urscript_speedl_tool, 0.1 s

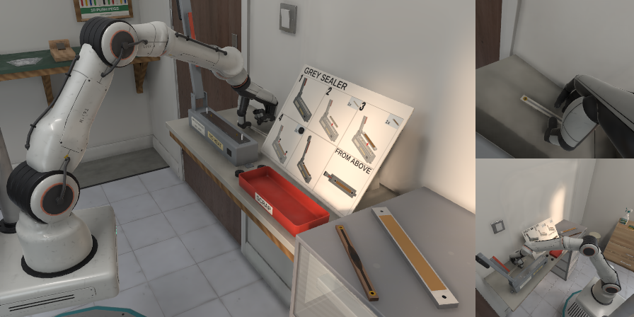R 57 577 1331, -4 100 6, 83 0 56, 12, tips 25 43 154, 25 91 157, 9 62 105, -14 57 94, -30 55 85. Base. Camera 592, 0 47 88, 100 0 0

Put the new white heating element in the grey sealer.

speedl(in_tool([-0.002, 0.000, 0.030, 0.00, 0.00, 0.00]), a=5)
rq_move(232)
set_thumb([0.000, 0.000, 0.000])
set_index([0.000, 0.000, 0.000])
set_middle([0.000, 0.000, 0.000])
set_ring([0.000, 0.000, 0.000])
set_little([0.000, 0.000, 0.000])
set_base([0.000, 0.000, 0.00])
